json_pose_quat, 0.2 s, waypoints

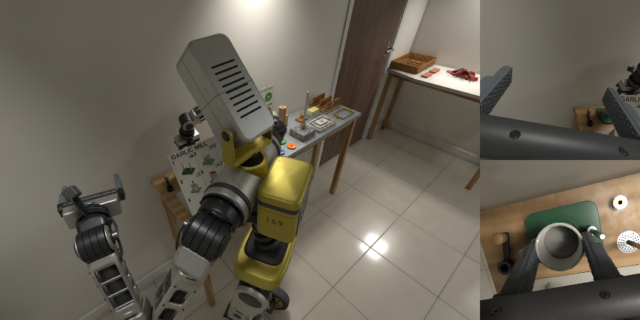R 507 -316 143, 27 -14 -95, -46 -89 0, 52. L 396 219 439, 79 -62 -7, -62 -78 -8, 110. Base. Camera -168 489 898, 33 -70 -63, -91 -41 -3
{"right": {"position": [0.507, -0.316, 0.143], "rotation": [0.036, 0.960, -0.234, 0.152], "gripper": 0.052}, "left": {"position": [0.396, 0.219, 0.439], "rotation": [0.196, 0.681, -0.267, 0.654], "gripper": 0.110}, "base": [0.000, 0.000, 0.000]}

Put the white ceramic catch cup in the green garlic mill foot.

{"right": {"position": [0.507, -0.316, 0.123], "gripper": 0.042}}
